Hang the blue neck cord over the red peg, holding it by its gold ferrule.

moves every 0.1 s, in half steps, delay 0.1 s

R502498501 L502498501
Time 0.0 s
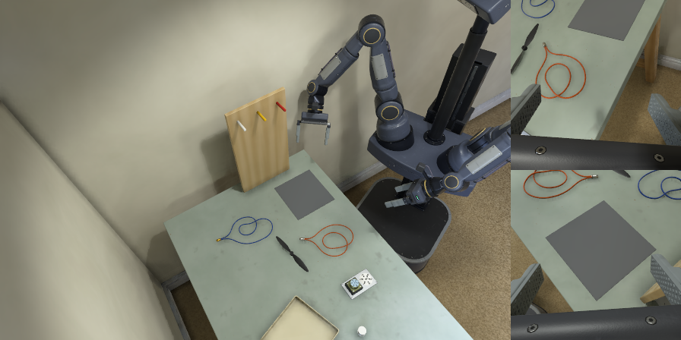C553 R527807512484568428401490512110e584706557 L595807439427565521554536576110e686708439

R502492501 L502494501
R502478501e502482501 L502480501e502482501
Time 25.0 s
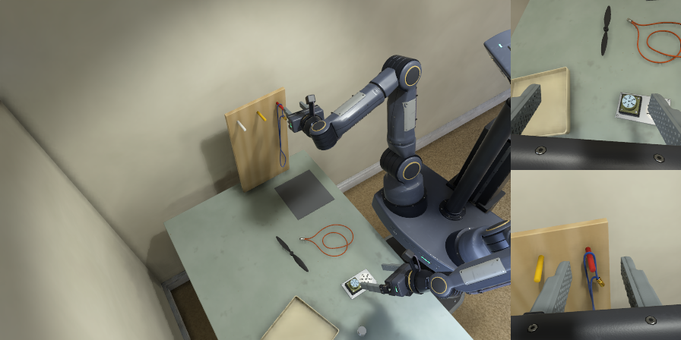C553 R507727488466531589593499536050e590692479 L561794359434565538571536561110e650696337

hold
hold
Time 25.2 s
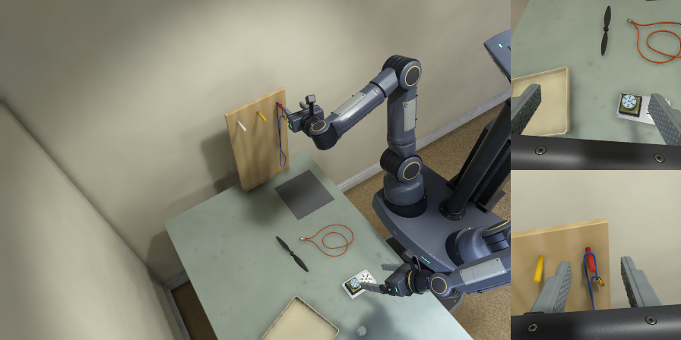C553 R507727488466531589593499536050e590692479 L561794359434565538571536561110e650696337

hold
hold
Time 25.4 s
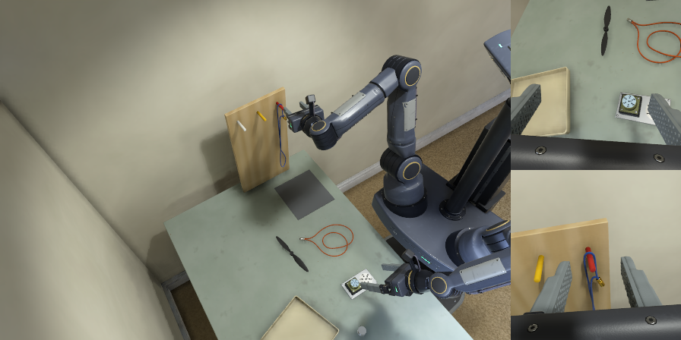C553 R507727488466531589593499536050e590692479 L561794359434565538571536561110e650696337

done
